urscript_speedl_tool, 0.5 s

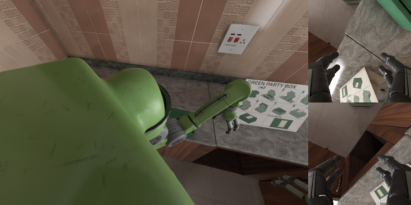R 516 526 -43, 13 97 21, -41 -14 90, 85, tips 19 -51 147, 18 51 147, -18 50 146, -18 -50 146. L 384 529 271, 24 97 -4, -35 13 93, 100, tips 18 58 147, 18 -58 146, -18 -58 147, -18 58 147. Base. Head 66 52. Camera 1540, 0 79 62, 100 0 0

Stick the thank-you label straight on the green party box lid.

speedl(in_tool([0.000, 0.000, 0.000, 0.00, 0.00, 0.00]), a=5) # right
rq_move(83) # right
set_thumb([0.000, 0.000, 0.000]) # right
set_index([0.000, 0.000, 0.000]) # right
set_middle([0.000, 0.000, 0.000]) # right
set_ring([0.000, 0.000, 0.000]) # right
speedl(in_tool([-0.018, 0.159, -0.017, -0.33, -0.04, -0.99]), a=5) # left
rq_move(106) # left
set_thumb([0.000, -0.023, 0.000]) # left
set_index([0.000, 0.030, 0.000]) # left
set_middle([0.000, 0.027, 0.000]) # left
set_ring([0.000, -0.024, 0.000]) # left
set_base([0.000, 0.000, 0.000])
set_head([0.00, 0.00])
